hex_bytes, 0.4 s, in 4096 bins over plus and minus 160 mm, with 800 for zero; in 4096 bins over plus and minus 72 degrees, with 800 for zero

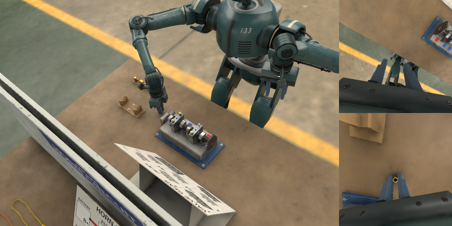R -201 1126 978, 0 100 0, 28 0 96, 12. L 258 828 747, -2 100 0, -91 -2 41, 40. Base. Camera 1141, -11 76 64, 99 14 0

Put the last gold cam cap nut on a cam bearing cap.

7FB7F75C4800800800FFB800800800800800800A25800800800
